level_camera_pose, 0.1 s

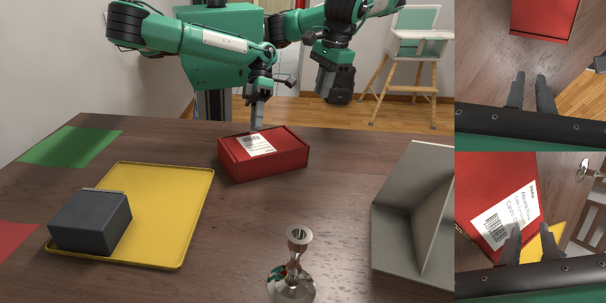R 71 380 725, -12 70 -70, 25 -67 -70, 26. L 246 294 750, -9 99 4, -33 -7 94, 16. Base. Camera 504, -1 54 84, 100 2 0
R518595431488570430525433430026 L561573438491599504467493594016 B500500500

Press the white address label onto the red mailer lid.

R512588433488570430525433430055 L561573438491600504467493594045
